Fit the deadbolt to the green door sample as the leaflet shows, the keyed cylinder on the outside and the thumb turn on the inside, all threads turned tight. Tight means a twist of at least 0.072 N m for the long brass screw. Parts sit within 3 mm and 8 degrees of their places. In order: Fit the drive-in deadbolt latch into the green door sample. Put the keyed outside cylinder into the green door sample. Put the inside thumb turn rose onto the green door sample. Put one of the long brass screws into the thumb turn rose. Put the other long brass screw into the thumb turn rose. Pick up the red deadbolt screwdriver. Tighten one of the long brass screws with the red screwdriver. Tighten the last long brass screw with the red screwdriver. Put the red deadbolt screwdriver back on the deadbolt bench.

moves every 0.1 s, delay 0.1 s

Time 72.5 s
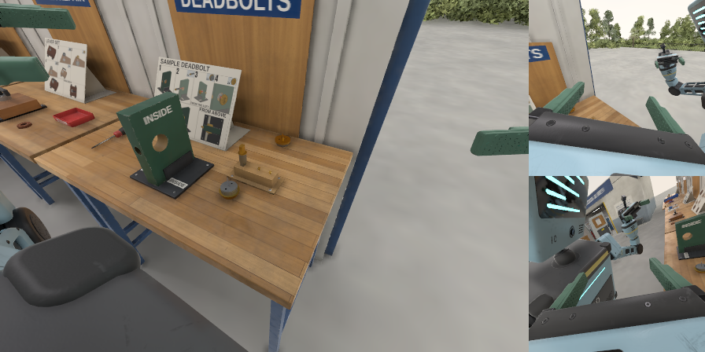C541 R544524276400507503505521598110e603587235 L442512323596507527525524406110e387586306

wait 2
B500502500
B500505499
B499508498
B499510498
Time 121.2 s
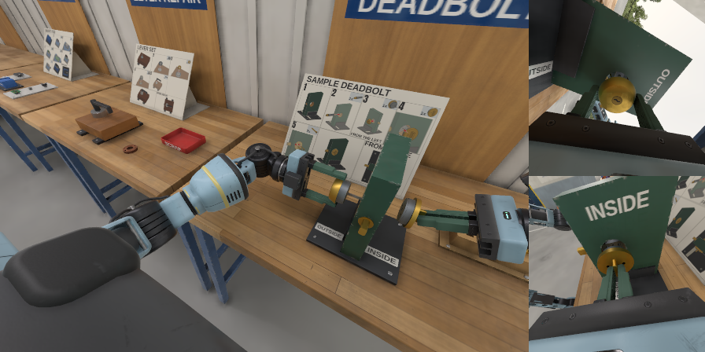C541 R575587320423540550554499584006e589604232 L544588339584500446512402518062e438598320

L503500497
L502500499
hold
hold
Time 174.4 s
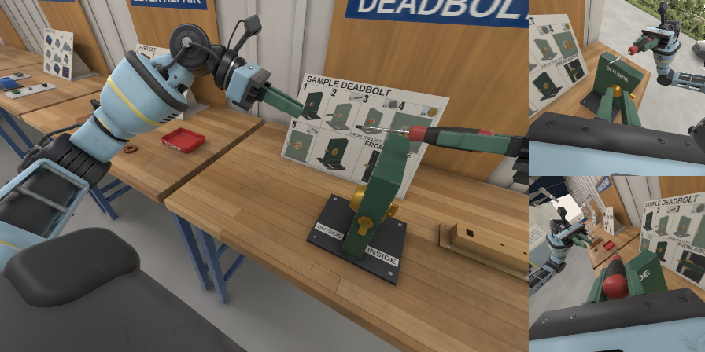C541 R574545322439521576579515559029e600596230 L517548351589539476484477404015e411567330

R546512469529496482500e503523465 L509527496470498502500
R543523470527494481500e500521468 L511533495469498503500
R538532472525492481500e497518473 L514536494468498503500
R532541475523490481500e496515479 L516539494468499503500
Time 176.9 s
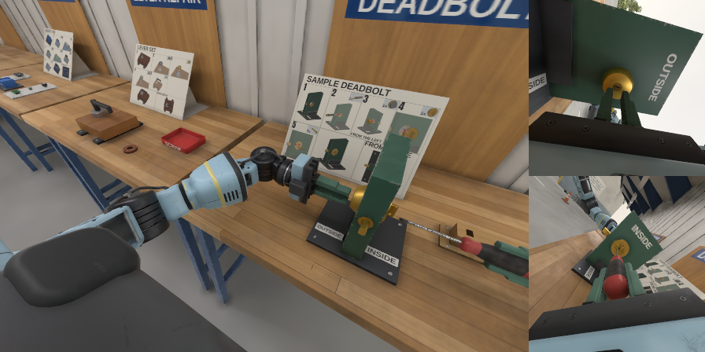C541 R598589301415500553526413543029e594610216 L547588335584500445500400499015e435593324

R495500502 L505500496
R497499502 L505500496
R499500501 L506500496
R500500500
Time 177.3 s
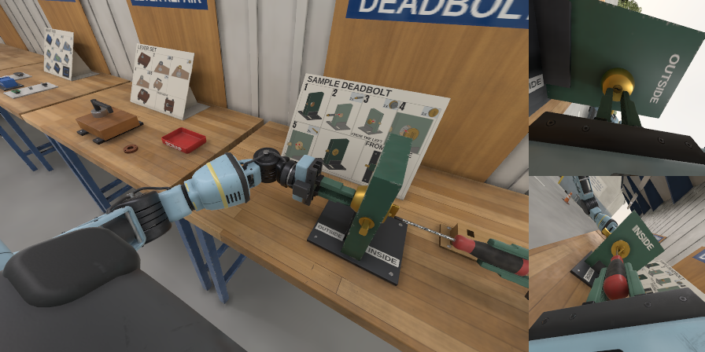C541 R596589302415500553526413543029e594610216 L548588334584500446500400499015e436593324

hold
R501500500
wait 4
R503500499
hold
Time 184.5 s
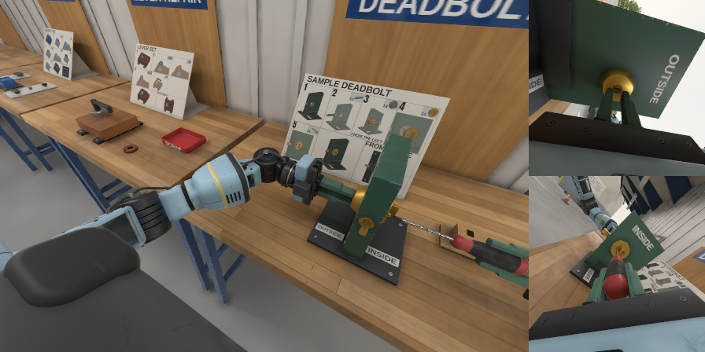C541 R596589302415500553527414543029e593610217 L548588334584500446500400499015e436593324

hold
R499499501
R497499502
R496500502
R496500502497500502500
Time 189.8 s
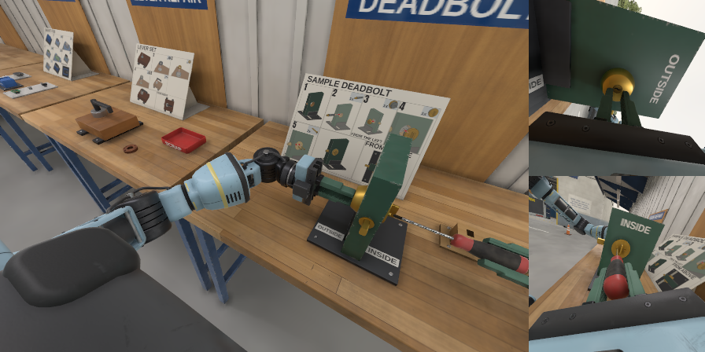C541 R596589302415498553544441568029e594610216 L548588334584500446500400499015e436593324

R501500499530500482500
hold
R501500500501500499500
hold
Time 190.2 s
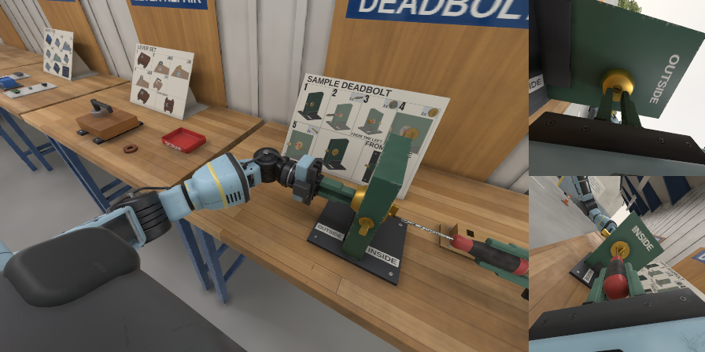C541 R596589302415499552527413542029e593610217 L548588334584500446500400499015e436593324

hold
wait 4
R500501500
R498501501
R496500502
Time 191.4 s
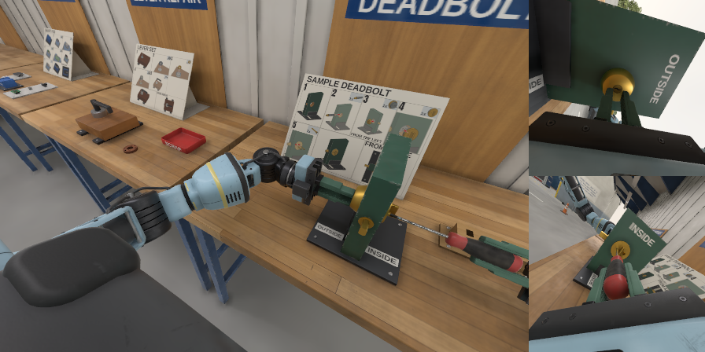C541 R594589303415499553538428559029e592611218 L548588335584501446500400499015e436593324

R497501502450500532500
R497500502449500532500e502501494
R497500502449500532500
R497500502449500532500
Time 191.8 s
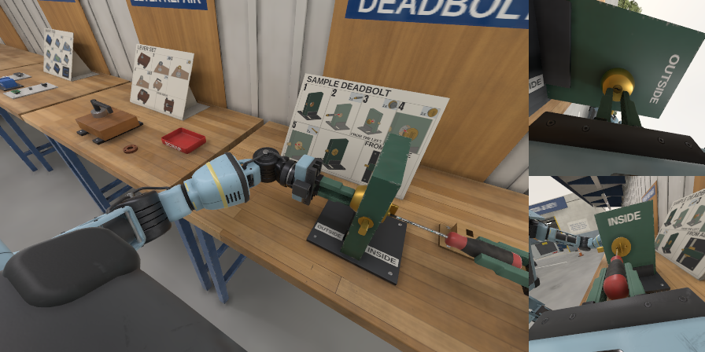C541 R594589303416498554552520583029e594611214 L548588335584501446500400499015e436593324

R497500502450500532500
R497500502450500531500e505500493
R497500502449500532500
R497500502448500532500
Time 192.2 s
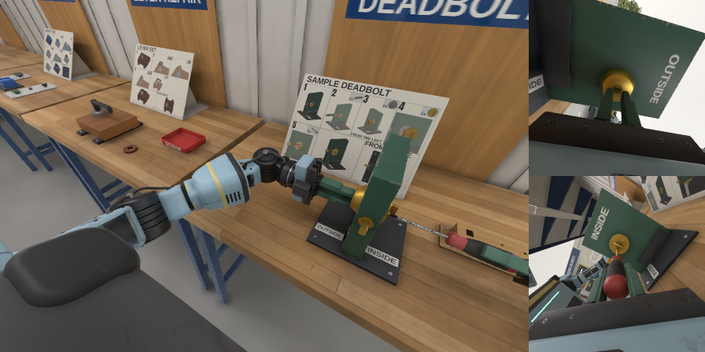C541 R594589303416498555529583548029e597610212 L548588335584501446500400499015e436593324

R498499503449500531500
R498499503449500531500e508494494
R498500503449501531500
R498500503448501532500
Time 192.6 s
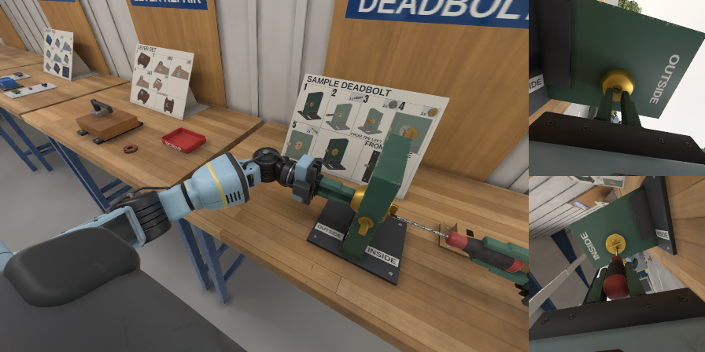C541 R594589303417500555484596476029e601608208 L548588335584501446500400499015e436593324

R498500503448501532500
R498500503450500531500e509493496
R498501503449500532500
R498501503449500531500
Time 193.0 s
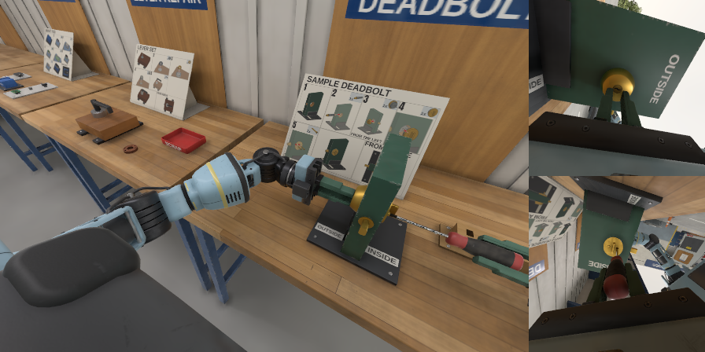C541 R594588303416501554450537422029e605604206 L548588335584501446500400499015e436593324

R498500503449500531500
R498500503449500531500
R499501502453501529500e507492498
R503501500469501519500
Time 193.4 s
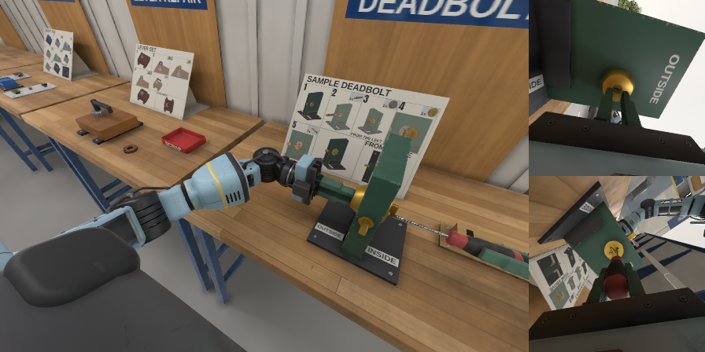C541 R594588303415502553455444430029e611599204 L548588335584501446500400499015e436593324

R507501497
hold
R505500497503500498500
R502501498521500487500
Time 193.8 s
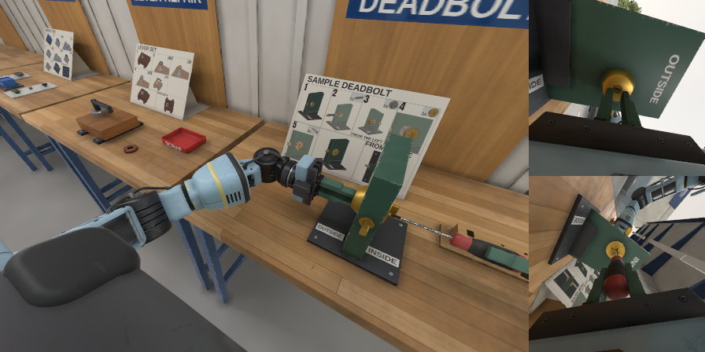C541 R595589303415502553458435436029e612598203 L548588334584500446500400499015e436593324

R501501499540501476500
R500501499549500470500
R501500499549500469500e489512505
R501500499550501468500
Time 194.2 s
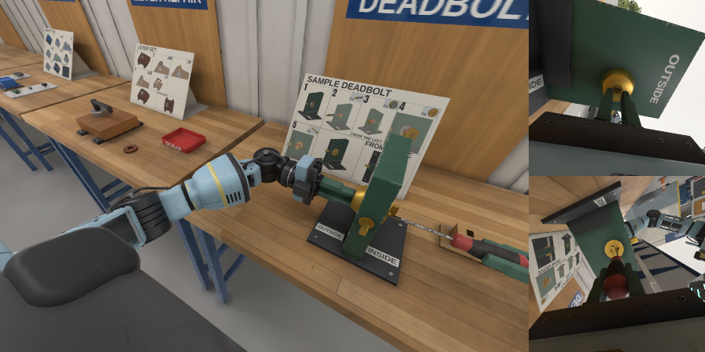C541 R596589302416502555446509416029e608602204 L548588334584500446500400499015e436593324

R501500499550501469500
R501500500551500469500
R501500500550500469500
R501500499550500468500e487509508
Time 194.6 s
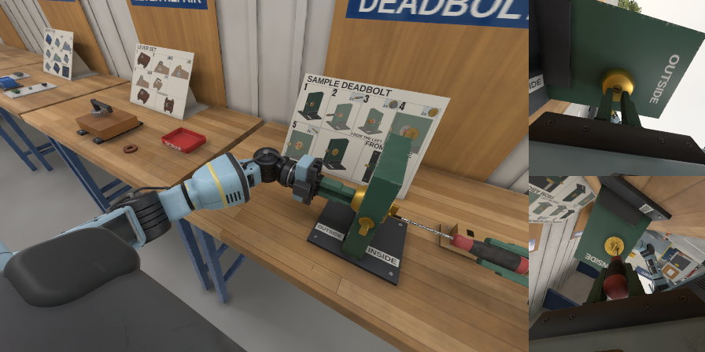C541 R596589302417500556469583454029e604606206 L548588334584500446500400499015e436593324

R501500499550501469500
R501501500550500470500
R501501499550500469500
R501500499550501469500
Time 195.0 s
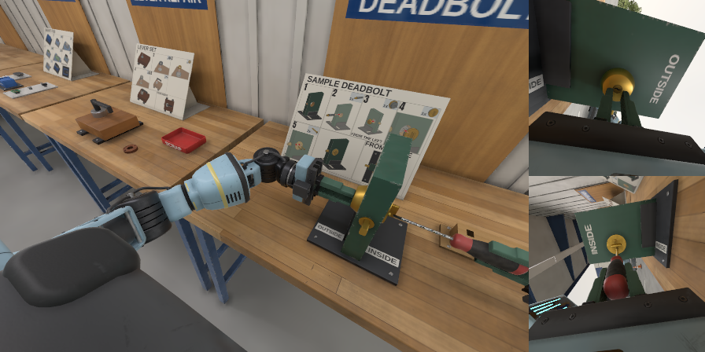C541 R596589302417498556509598517029e600609209 L548588334584500446500400499015e436593324

R501500499550501469500
R500500500550500469500e490504511
R501500500550500468500
R501500500550500469500
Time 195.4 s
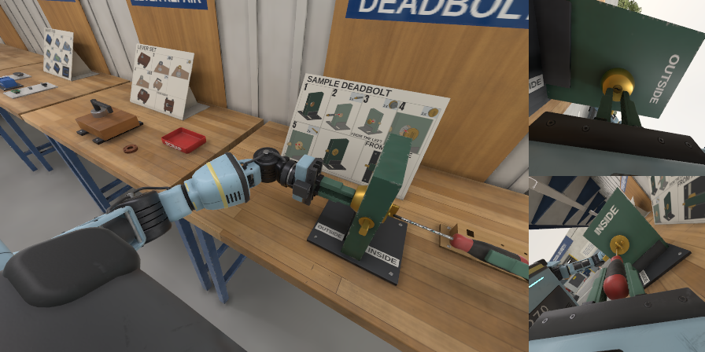C541 R595589302416497555547547575029e596610212 L548588334584500446500400499015e436593324

R501500499550500469500
R501501499551501469500e493501508
R501501499551501469500
R501500500550500469500
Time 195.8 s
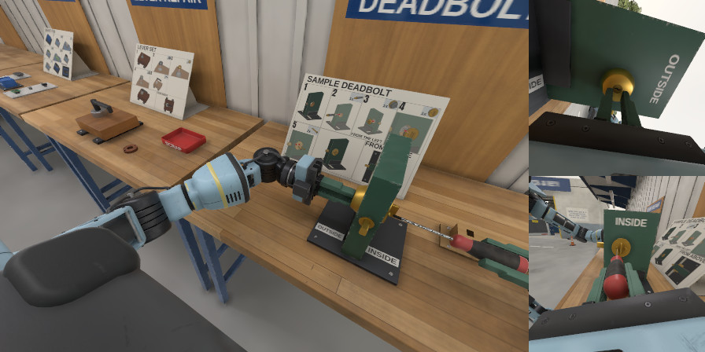C541 R596589302415497553547450573029e593611216 L548588334584501446500400499015e436593324

R501500500546500471500
R501500500529500482500
R501501499511500493500
hold
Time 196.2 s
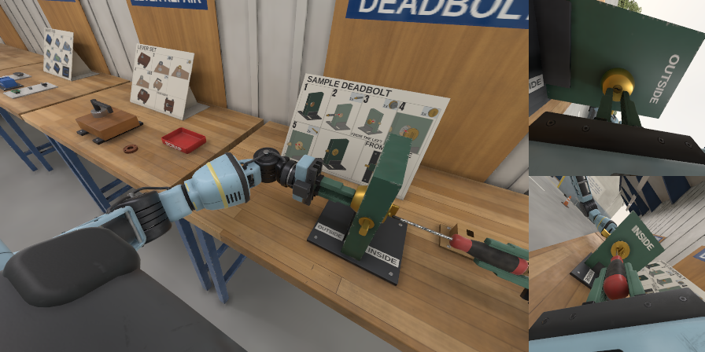C541 R596589302415499552527414543029e593611218 L548588334584500446500400499015e436593324

hold
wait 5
R501500500
R499499501e496501504
R498499502
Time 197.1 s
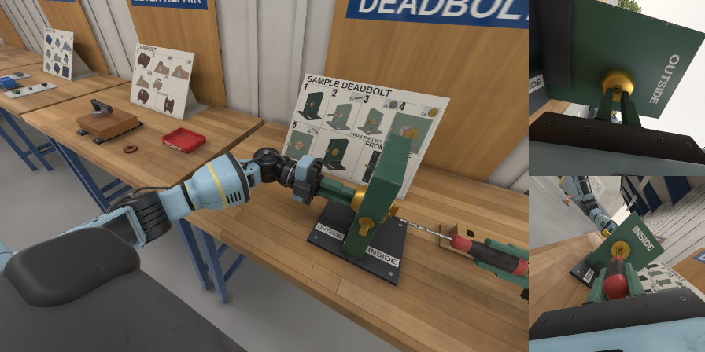C541 R595589302415499552527413542029e592611218 L548588335584500446500400499015e436593324

R496499503
R496500504497500503500
R496501503479500514500
R496500502460500525500
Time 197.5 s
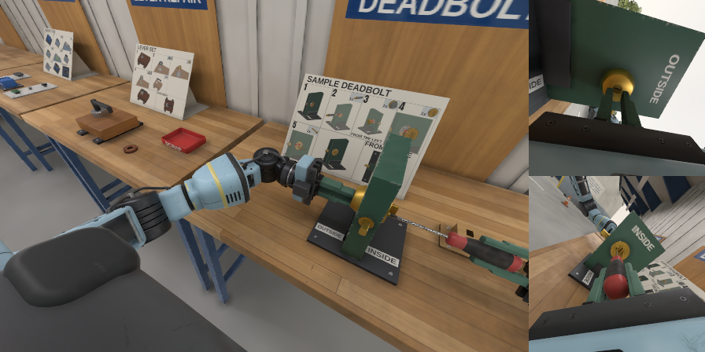C541 R594589303415498552530417547029e591611219 L548588335584501446500400499015e436593324

R496500502452500530500
R497500503451500532500e500502496
R497500503450500533500
R497500503449500532500
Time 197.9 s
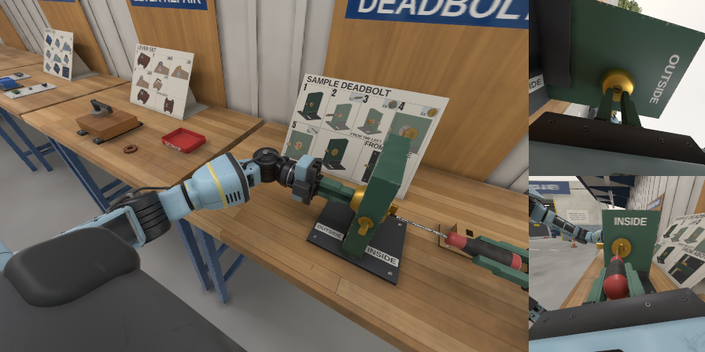C541 R594589303415497553553497585029e593611216 L548588335584501446500400499015e436593324

R496500502449500532500
R496500502449501533500e502502492
R496500502450501532500e502502493
R497500503449500532500e505499493
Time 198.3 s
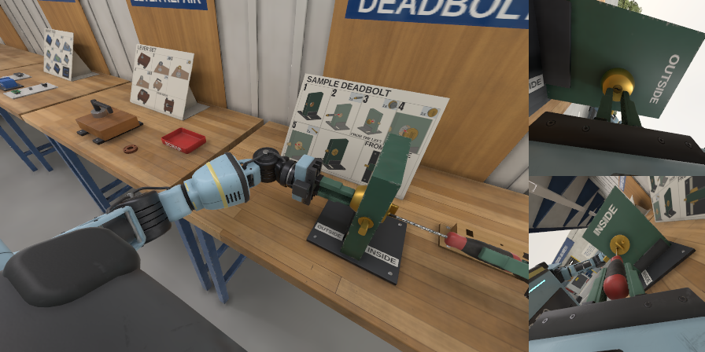C541 R593589303416498555539568562029e595611213 L548588335584501446500400499015e436593324

R497500504449500532500
R497499503449501532500
R497499503449501532500
R498500504449501532500e507496495
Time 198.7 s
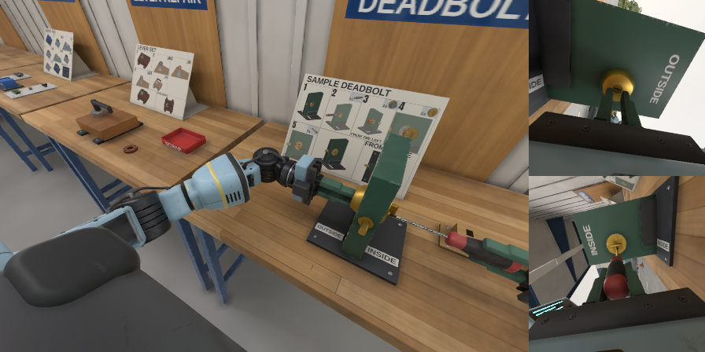C541 R593589303417499556495600494029e599609209 L548588335584501446500400499015e436593324

R498500504450500532500
R498500504450501532500
R498500504449501532500
R498500504449501531500
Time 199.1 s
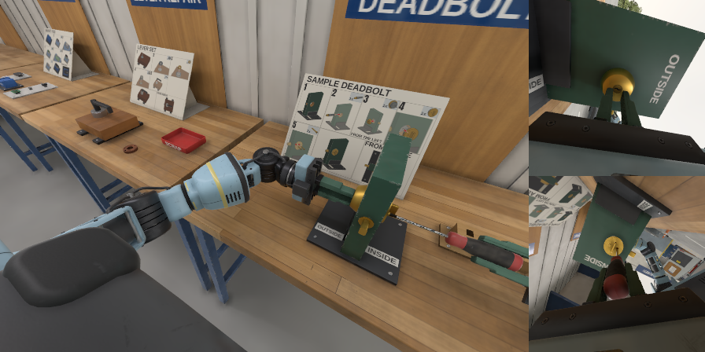C541 R594588303416501555452547426029e605605206 L548588335584501446500400499015e436593324

R498500504449501532500e508492497
R498501504449501532500e507493497
R498501504450501531500e508492497
R499501503452501530500e508492496
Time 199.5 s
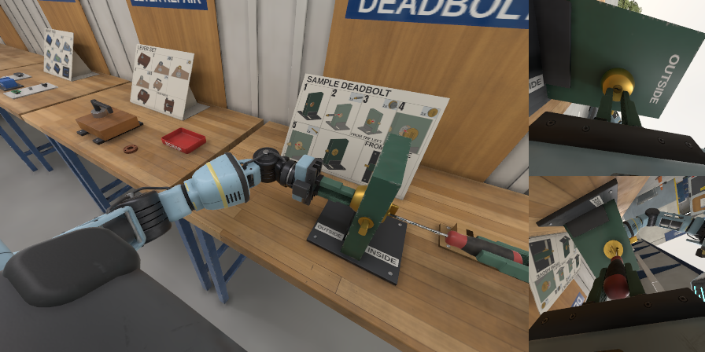C541 R594588304415502553449472419029e608602206 L548588335584501446500400499015e436593324

R502501500470501519500
R506500498489501507500
R507500497
R506500497503501498500
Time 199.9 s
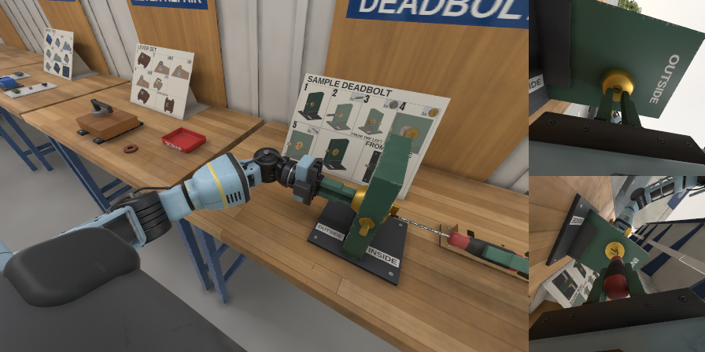C541 R595589303415501553459435436029e611599204 L548588334584500446500400499015e436593324

R502501498521501487500
R501501499539501475500
R501501499548500470500
R501500499550500469500e488511506
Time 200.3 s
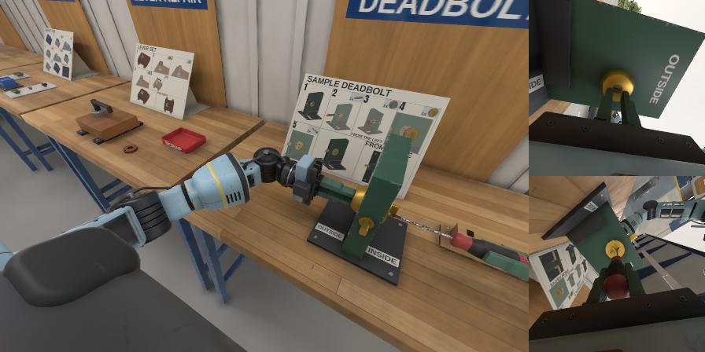C541 R596589302416502554447477419029e609601203 L548588334584500446500400499015e436593324

R501500500550500469500
R500500500549501469500
R500500499549501469500
R501500499550500468500e488510507
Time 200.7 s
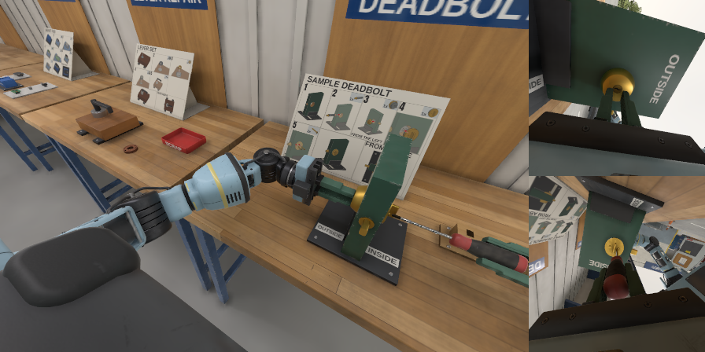C541 R595589303417501556456561434029e605605206 L548588335584500446500400499015e436593324

R502500500550500469500
R501501500550500469500
R501500499551501468500
R501500499550500469500
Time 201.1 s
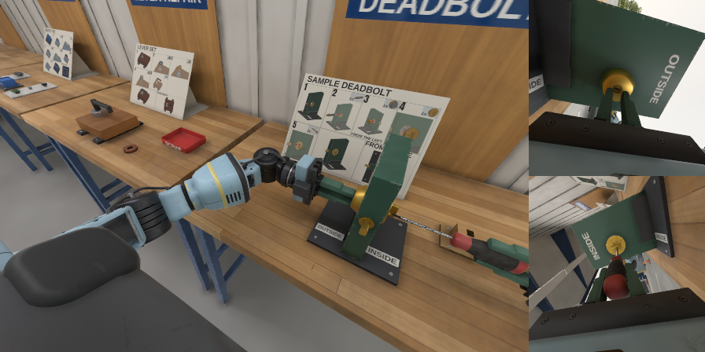C541 R595589302418499557504600507029e599609209 L548588334584500446500400499015e436593324

R501500499550500469500e489505510
R500500500551500468500
R500501500551500468500
R501500499551500468500
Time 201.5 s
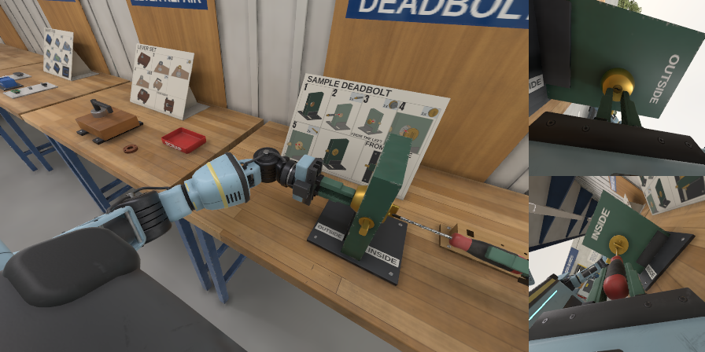C541 R595589302417498555545556570029e596611213 L548588334584500446500400499015e436593324

R501500499550500469500
R502500499551501469500e493502509
R501501500550501469500
R501501500551500468500
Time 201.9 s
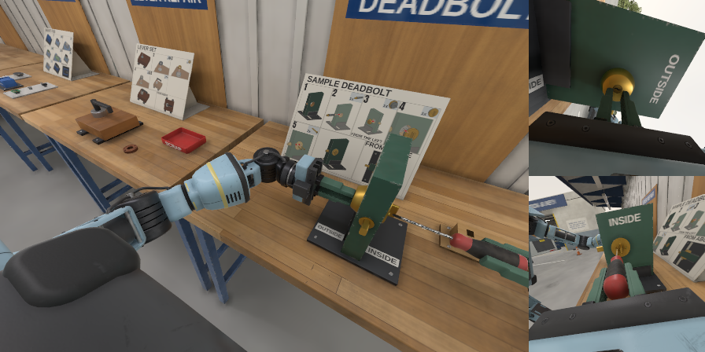C541 R595589302416497554554482583029e594611215 L548588334584500446500400499015e436593324

R501500499550500468500
R501500499546500471500e495500507
R501500500530500482500
hold
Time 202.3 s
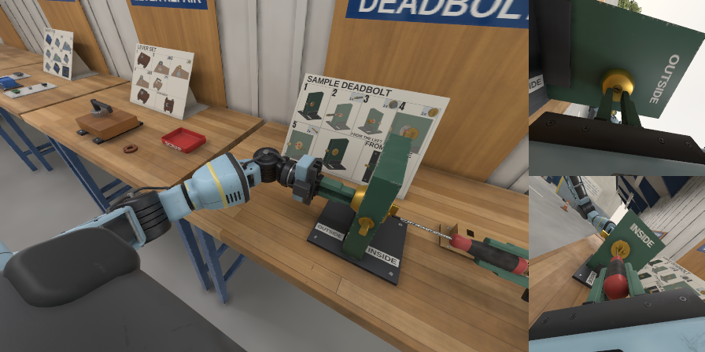C541 R595589302415499552528414543029e592611219 L548588334584500446500400499015e436593324

hold
R501500499500500500500
hold
hold
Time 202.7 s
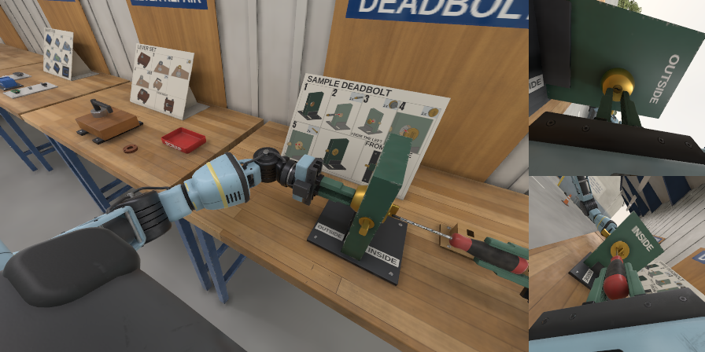C541 R595589302415499552527413542029e592611219 L548588334584500446500400499015e436593324

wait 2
R500501500
R498501501
R496500502
R495500503497500503500
R496501503479500513500
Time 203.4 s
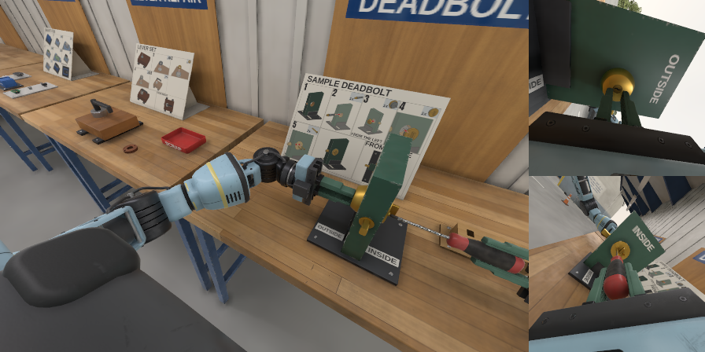C541 R594589303415499552527413542029e591611219 L548588334584500446500400499015e436593324

R496500502460499525500
R496500502451499531500e500502496
R496501502449500532500e499502496
R497501502450500532500
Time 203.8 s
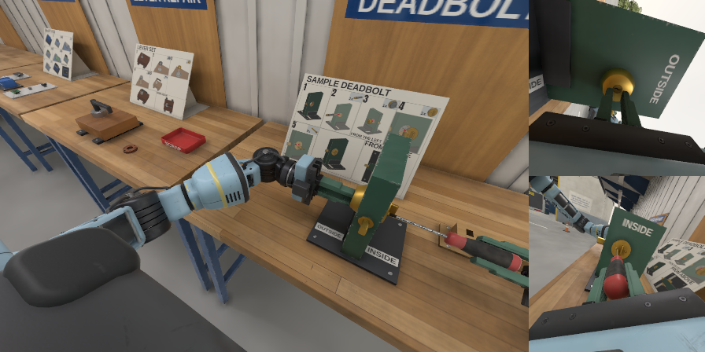C541 R593589303415497553551465579029e592612217 L547588335584501446500400499015e436593324

R497501502449500532500
R497501503449500532500
R497500503450500532500e503501493
R497500502449500532500
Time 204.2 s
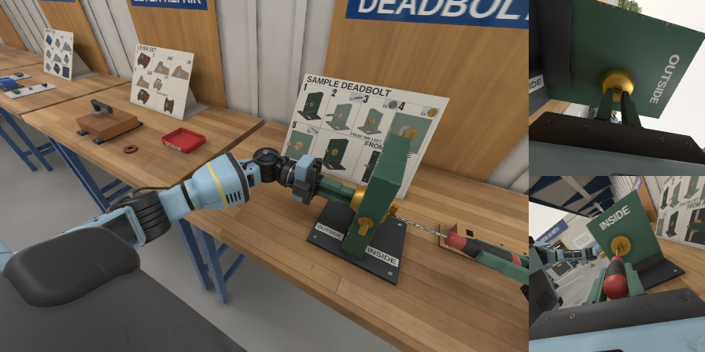C541 R593589303416497555549541577029e594611214 L548588335584501446500400499015e436593324

R497500502449501531500
R497500503450501531500e506499492
R497500503449500532500
R498500503449500532500
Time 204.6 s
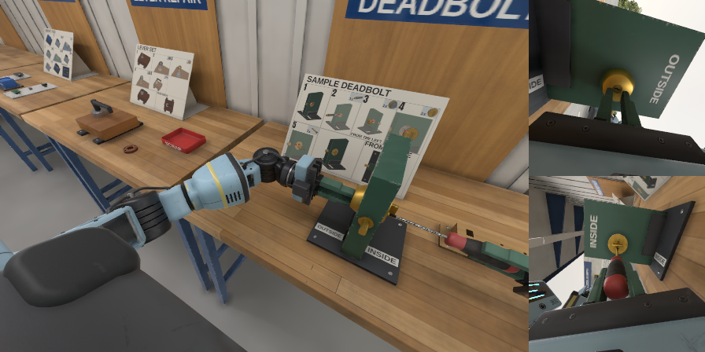C541 R593589303417498556507599513029e597610210 L548588335584501446500400499015e436593324

R498500503449501531500
R498500504449501531500e508494495
R498500504448500532500e508494497
R498500504449500532500e509492496
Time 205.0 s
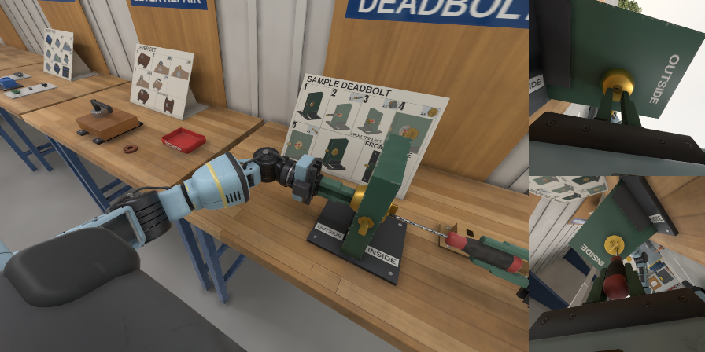C541 R593589303417500556467581451029e601608208 L548588335584501446500400499015e436593324

R498501503449501531500e510492495
R498500503449501531500
R498501504449501531500
R498501504449501532500
